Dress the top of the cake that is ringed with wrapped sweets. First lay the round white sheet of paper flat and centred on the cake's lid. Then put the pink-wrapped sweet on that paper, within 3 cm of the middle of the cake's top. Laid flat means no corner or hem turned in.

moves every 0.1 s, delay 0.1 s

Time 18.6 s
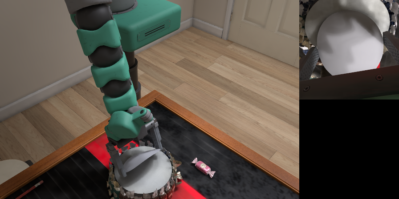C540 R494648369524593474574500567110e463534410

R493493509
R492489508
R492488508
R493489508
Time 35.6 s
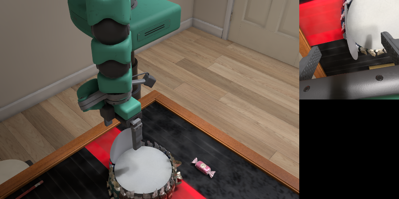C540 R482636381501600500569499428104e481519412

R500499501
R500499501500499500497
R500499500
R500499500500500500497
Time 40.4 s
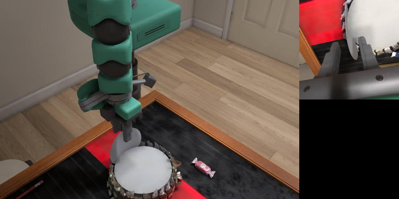C540 R482636381500600500570500428032e481519412

hold
R500499500500500500497
hold
R500499500500500500497
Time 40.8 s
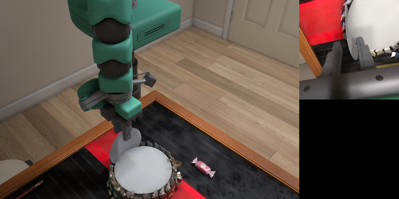C540 R482636381500600500570500428026e481519412

hold
R500499500500500500497
hold
R500499500500500500480
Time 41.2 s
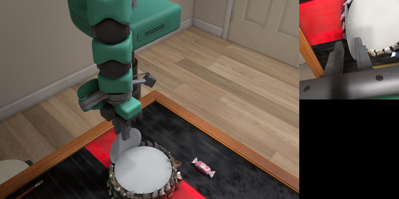C540 R482636381500600500570500428020e481519412

hold
hold
hold
R501494501
R501489501
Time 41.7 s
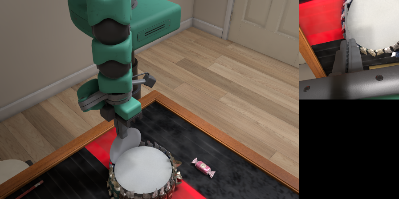C540 R482636381500600500570500428002e481519412

R500484500
R500481500
R501479500
R502479499
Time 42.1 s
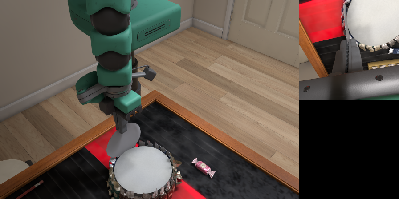C540 R482630381500600500570500428002e481514414

R501486498
R500494499
hold
hold
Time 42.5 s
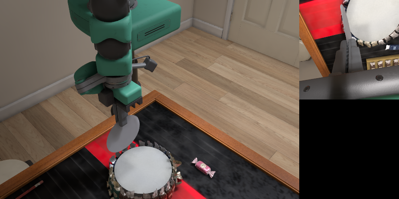C540 R482625381500600500570500428002e481510416

R507499496500494505500
R514498491500487509500
R517498490501484511500
R514498490501485511500
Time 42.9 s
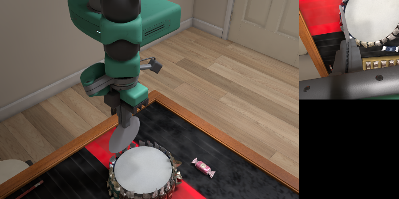C540 R485624379493600500576505435002e488511416

R515499489500485511500
R514500491500484511500
R512501491500484511500
R511502491500485511500
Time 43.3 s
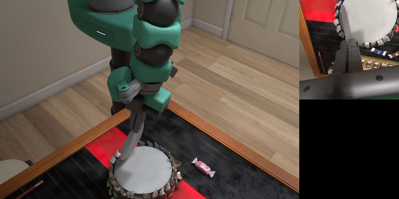C540 R491624374477597497587520454002e503516417

R508502493500485511500
R507503493500485511500
R507504494500484511500
R507505495500484510500
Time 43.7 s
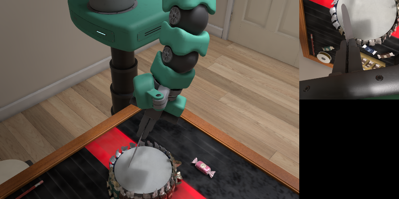C540 R496626370460591490590537478002e516524420

R505505497501485510500
R503505497501485511500
R503506498500485511500
R503506499500484511500
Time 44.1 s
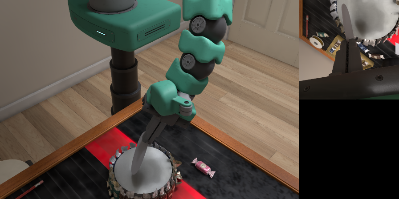C540 R497628369450585482587550496002e521530423

R503506500500484511500
R502507500500485511500e515516513
R502508501500485511500e516515512
R501509503501484511500e516515514
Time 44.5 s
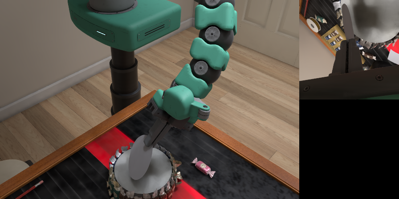C540 R499632369443576469575564516002e527537429

R500508505501484511500e515516516
R501509506500485511500e515518518
R499509507500485511500e515517517
R498508507501486510500e513515514
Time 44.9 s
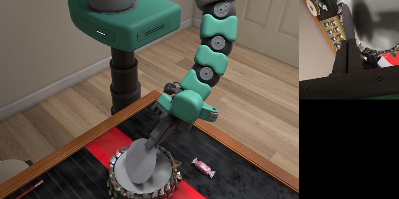C540 R499636370440566456558575532002e534544435

R500505504501491506500e507510509
R500502502e502505503
R500500500e500502498
R500499500500500500500e500501499
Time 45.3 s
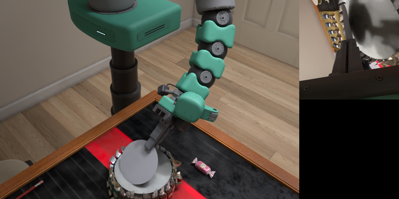C540 R499639372440561448546580540002e537549440

Re500501499
hold
R500499500500500500540
R501499500500500500540
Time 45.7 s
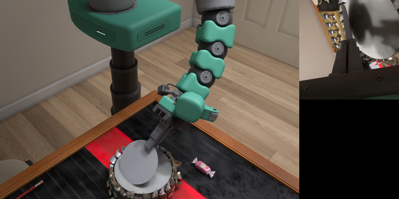C540 R499639372440561448546580540002e537549439

R502499500500500500540
R501499500500500500533
R500499500
hold
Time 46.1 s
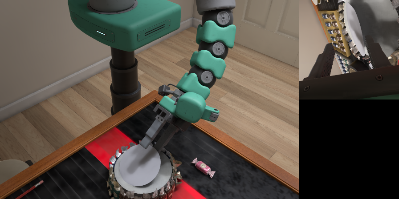C540 R499639372440561448546580540067e538549439

hold
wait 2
R503498502
R506497505
R507496507
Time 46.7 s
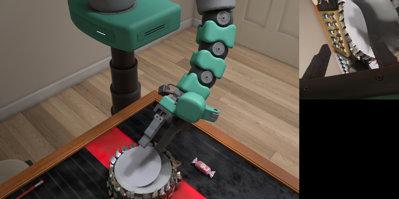C540 R499639372440561448546580540068e538549440

R507494506
R505495503
hold
hold
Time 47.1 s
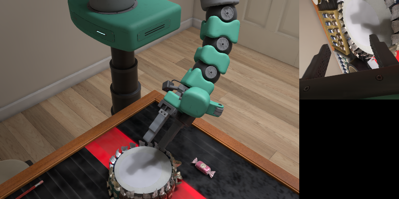C540 R502637374440561448546580539068e540547442

hold
R506499502505500495474
R514499504510500489500
R519498505511500486500
